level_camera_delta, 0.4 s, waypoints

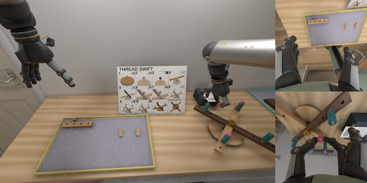R 428 452 452, 41 91 -4, -11 9 99, 13, tips 0 -18 144, 23 78 145, 0 13 146, -23 86 142. L -316 259 369, 0 100 0, 99 0 -11, 126, tips 0 76 145, 23 -74 147, 0 -74 147, -23 -74 147. Base. Camera 614, 0 64 77, 100 0 0

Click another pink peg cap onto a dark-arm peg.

R494482510488438494488t500510496i500500500m500485494r500501500 L500500500500500500500 B500500500
